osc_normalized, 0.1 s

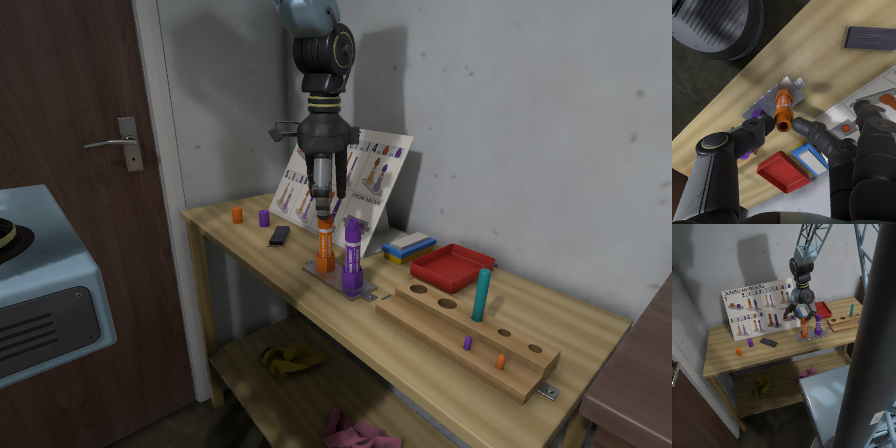R 587 73 952, 0 0 -100, 71 71 0, 22, tips 0 -24 175, 30 99 175, 0 21 177, -30 98 175. Camera 134 -455 1179, 63 69 -36, 74 -67 1

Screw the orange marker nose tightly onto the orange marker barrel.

[-0.002, 0.001, 0.000, -0.001, -0.001, 0.294, 0.70, 0.000, 0.000, 0.000, 0.000, 0.020, -0.010, 0.000, 0.008, 0.000, 0.000, 0.018, -0.010]
